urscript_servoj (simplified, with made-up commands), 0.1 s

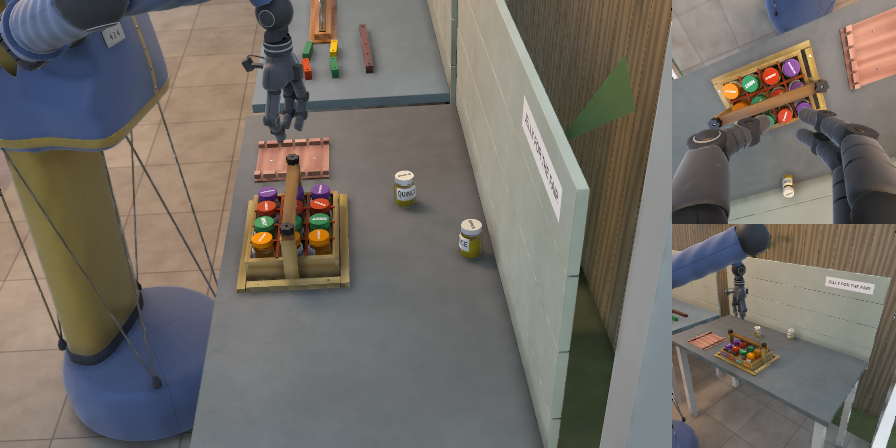R joints 123 41 -113 126 -75 19 91, 611 -179 284, -1 1 -100, 14 99 1, 34, tips 0 -29 176, 15 28 178, -15 28 178. Torso joints 694. Base. Camera 1213 -1734 1185, -25 78 -58, 96 27 -6
servoj([2.1400, 0.7080, -1.9731, 2.1951, -1.3036, 0.3395, 1.5832])
rq_move(198)
set_thumb([0.000, -0.029, 0.176])
set_index([0.015, 0.028, 0.178])
set_middle([-0.015, 0.028, 0.178])
set_torso([0.694])
set_base([0.000, 0.000, 0.0000])

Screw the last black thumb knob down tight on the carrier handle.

servoj([2.2079, 0.7515, -2.0401, 2.1660, -1.3098, 0.3719, 1.4911])
set_base([0.000, 0.000, -0.0002])
